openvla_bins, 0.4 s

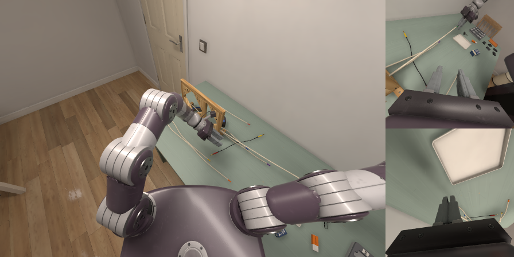R 560 278 697, -21 23 95, -87 39 -29, 5. L 139 64 717, 76 60 24, -27 63 -73, 36. Base. Head 0 54. Camera 825, 0 -59 -81

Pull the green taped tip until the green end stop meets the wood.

134 132 124 128 128 128 0 128 128 128 128 128 128 98 128 128 128 128 128
